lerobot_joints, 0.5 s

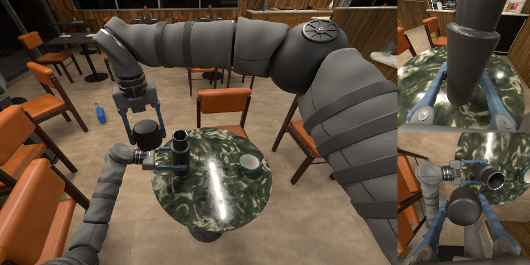R joints 113 -12 -98 71 -98 104 -156, 454 185 342, 1 0 -100, 39 -92 0, 75. L joints 14 14 0 94 -127 97 -106, 542 108 124, 25 -92 -30, -97 -22 -12, 75. Camera 103 6 683, 74 5 -67, 7 -100 0
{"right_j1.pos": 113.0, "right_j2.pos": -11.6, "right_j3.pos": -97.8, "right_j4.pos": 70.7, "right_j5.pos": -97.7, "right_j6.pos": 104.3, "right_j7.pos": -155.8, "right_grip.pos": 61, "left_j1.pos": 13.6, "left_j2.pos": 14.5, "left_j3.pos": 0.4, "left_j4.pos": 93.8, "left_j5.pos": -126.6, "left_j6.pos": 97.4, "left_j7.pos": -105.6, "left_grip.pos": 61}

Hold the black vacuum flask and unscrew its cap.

{"right_j1.pos": 113.0, "right_j2.pos": -11.7, "right_j3.pos": -97.6, "right_j4.pos": 70.9, "right_j5.pos": -97.6, "right_j6.pos": 104.3, "right_j7.pos": -155.3, "right_grip.pos": 53, "left_j1.pos": 22.9, "left_j2.pos": 5.2, "left_j3.pos": -7.8, "left_j4.pos": 86.2, "left_j5.pos": -137.1, "left_j6.pos": 83.8, "left_j7.pos": -108.6, "left_grip.pos": 53}
